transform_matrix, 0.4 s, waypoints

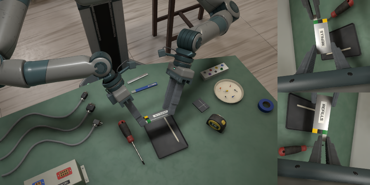R 666 -20 142, 53 32 -78, 82 3 57, 11. L 647 94 137, 52 -47 -72, -82 -3 -57, 43. Camera 1068 -125 963, -53 14 -83, 31 95 -5
right matrix: -0.210 0.821 0.530 0.666 0.946 0.034 0.323 -0.020 0.248 0.570 -0.784 0.142; gripper: 0.011
left matrix: -0.246 -0.820 0.517 0.647 -0.884 -0.029 -0.466 0.094 0.397 -0.572 -0.718 0.137; gripper: 0.043

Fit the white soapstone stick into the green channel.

right matrix: -0.211 0.821 0.530 0.666 0.946 0.034 0.323 -0.016 0.247 0.570 -0.784 0.142; gripper: 0.000
left matrix: -0.250 -0.819 0.516 0.647 -0.881 -0.028 -0.473 0.092 0.402 -0.573 -0.714 0.137; gripper: 0.033
